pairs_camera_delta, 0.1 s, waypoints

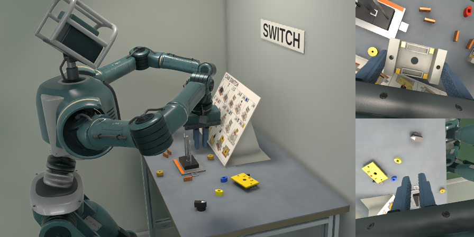R 72 80 1384, 3 86 50, -97 15 -21, 14. L 68 3 1828, -25 95 21, -42 -30 86, 88. Base. Camera 1586, -7 -93 -35

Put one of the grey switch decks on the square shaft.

R: position x=+0 y=+0 z=+0 | L: position x=-13 y=+2 z=-117 rotation rx=+0.2 ry=+7.0 rz=+2.8 grip=-10 | base forward=+0 left=+0 turn_left=+0.0
